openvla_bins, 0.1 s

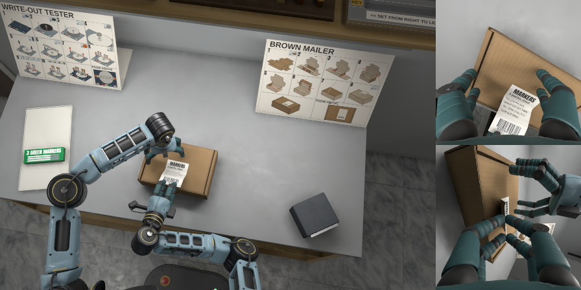R -161 130 1247, 21 -65 73, 9 -73 -68, 0, tips 19 -11 130, 19 2 129, -19 2 129, -19 -11 130. L -184 28 1308, -8 36 93, 96 -21 16, 97, tips 19 54 133, 19 -59 131, -19 -59 131, -19 59 131. Base. Camera 2165, -2 -33 -94

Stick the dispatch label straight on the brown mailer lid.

128 127 127 128 128 128 0 128 128 128 128 127 127 128 127 127 128 128 128 128 129 132 128 128 128 233 128 128 128 128 128 128 128 128 128 128 128 128 128 128 128
